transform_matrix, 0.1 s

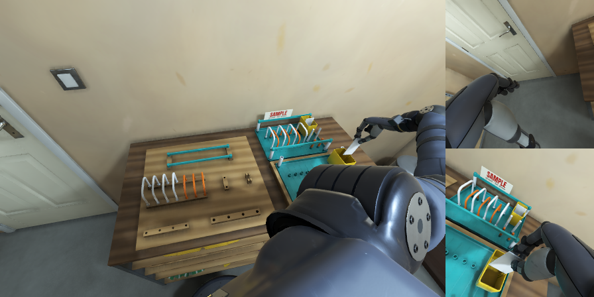R 130 -813 223, 8 14 -99, 86 -51 0, 0, tips 15 38 124, 24 52 126, 6 52 126, -10 39 62, -22 40 55. L 392 317 430, 0 0 -100, -100 0 0, 96, tips 15 12 123, 21 -106 124, 4 -106 125, -13 -107 122, -28 -104 102. Base. Head -41 49. Camera 109 -52 758, 50 -44 -75, -66 -75 0
right matrix: 0.498 0.863 0.082 0.130 0.852 -0.505 0.136 -0.813 0.158 0.002 -0.987 0.223; gripper: 0.000; thumb: 0.015 0.038 0.124; index: 0.024 0.052 0.126; middle: 0.006 0.052 0.126; ring: -0.010 0.039 0.062; little: -0.022 0.040 0.055
left matrix: 0.000 -1.000 0.000 0.392 -1.000 0.000 0.000 0.317 0.000 0.000 -1.000 0.430; gripper: 0.096; thumb: 0.015 0.012 0.123; index: 0.021 -0.106 0.124; middle: 0.004 -0.106 0.125; ring: -0.013 -0.107 0.122; little: -0.028 -0.104 0.102
base: 0.000 0.000 0.000
head: -0.722 0.850

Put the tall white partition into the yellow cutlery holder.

right matrix: 0.508 0.853 0.116 0.130 0.846 -0.520 0.118 -0.813 0.161 0.038 -0.986 0.221; thumb: 0.015 0.043 0.123; index: 0.023 0.049 0.125; middle: 0.007 0.050 0.125; little: -0.021 0.041 0.055
